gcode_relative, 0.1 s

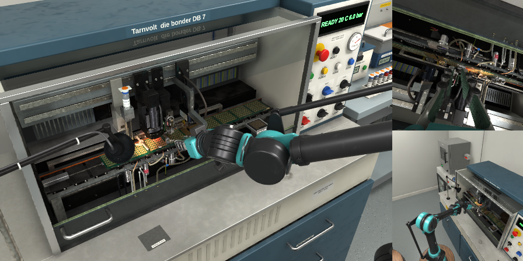R 797 190 166, 85 -5 -52, 0 99 -10, 18. Camera 54 613 802, 69 -44 -57, -54 -84 -1

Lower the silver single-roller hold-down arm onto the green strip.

G91 G1 X3.6 Y20.3 Z-0.5 A-0.3 B-1.4 C0.0 S17.8
